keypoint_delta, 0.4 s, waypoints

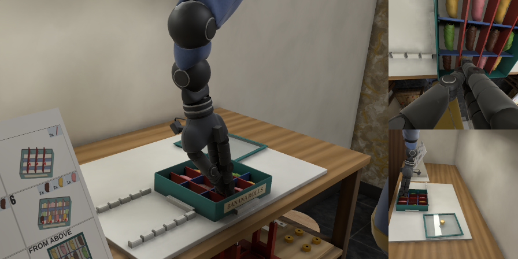R 71 470 919, 25 97 1, 66 -18 73, 0, tips 0 24 175, 15 28 192, -15 28 192. Base. Camera 533, 2 34 94, 100 -5 0

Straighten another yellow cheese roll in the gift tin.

R503500502500500501500500501t500522485i500479496m500484498 B500500500
